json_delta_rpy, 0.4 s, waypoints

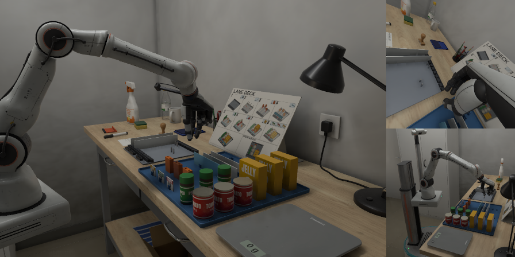R 691 -148 108, 0 5 -100, 92 38 2, 20, tips 22 46 177, 34 87 179, 9 87 178, -14 57 94, -30 55 84. Base. Camera -159 -1023 423, 68 70 -23, 71 -70 -2

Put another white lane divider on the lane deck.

{"arm": {"position": {"x": 5.9, "y": -123.6, "z": -8.0}, "rotation": {"roll": -2.2, "pitch": 0.3, "yaw": -25.6}, "thumb": {"thumb_x": -0.4, "thumb_y": -0.4, "thumb_z": 0.0}, "middle": {"middle_x": 0.0, "middle_y": -0.1, "middle_z": 0.0}, "ring": {"ring_x": 0.0, "ring_y": 0.0, "ring_z": -0.6}, "little": {"little_x": 0.4, "little_y": 0.3, "little_z": -0.5}}, "base": {"forward": 0.0, "left": 0.1, "turn_left": 0.0}}
